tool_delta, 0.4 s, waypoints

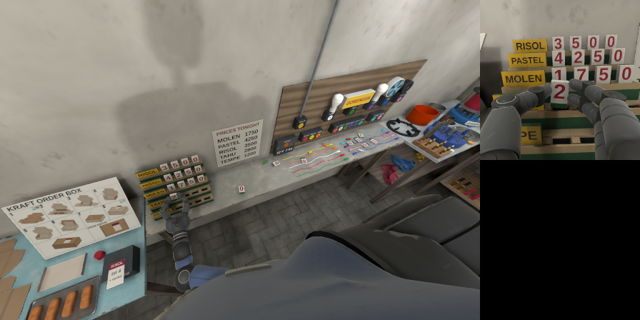R -344 762 399, -36 -10 93, 92 10 37, 28, tips 0 -26 176, 15 25 177, -15 25 177. Base. Head -21 49. Camera 884, 0 75 66, 100 0 0

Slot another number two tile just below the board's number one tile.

R496504503500500500485t500513496i500490497m500490497 B500500500
